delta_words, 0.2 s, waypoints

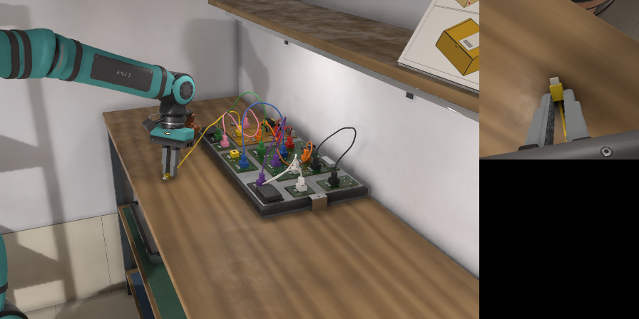R -194 601 1253, -10 97 -20, -90 0 43, 13. Base. Camera 616, 0 41 91, 100 1 0

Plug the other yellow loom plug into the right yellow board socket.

R right 8 up 29 away 3 tipaway 4 cw 2 tipright 5 close 12 B500500500
